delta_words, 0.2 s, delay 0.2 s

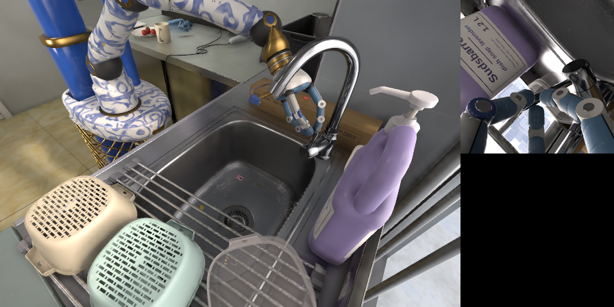R 192 307 402, 42 65 -63, 55 37 75, 8, tips 0 -12 147, 10 6 147, -11 5 147. Base. Camera 1234, 1 70 71, 100 -2 0

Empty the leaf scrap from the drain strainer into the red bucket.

R left 61 down 38 near 3 tipaway 7 ccw 2 tipleft 3 close 2t500500500i500499500m501500500 B500500500
